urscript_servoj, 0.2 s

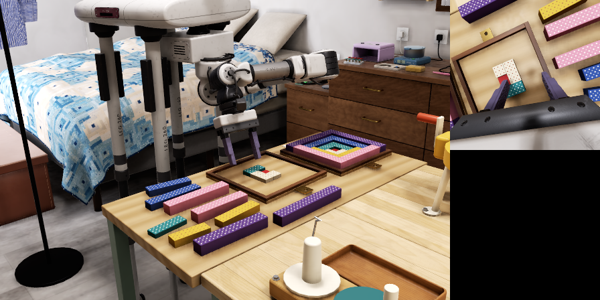R joints -30 102 75 137 96 92 -92, 563 -236 927, 40 -13 -91, -29 -96 1, 67. Torso joints 551. Camera 1337 -1129 1391, -64 68 -35, 74 68 -4
servoj([-0.5158, 1.7718, 1.3169, 2.3956, 1.6810, 1.6005, -1.6001])
rq_move(99)
set_torso([0.551])

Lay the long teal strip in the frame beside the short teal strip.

servoj([-0.4391, 1.7653, 1.3328, 2.3235, 1.7001, 1.5517, -1.4506])
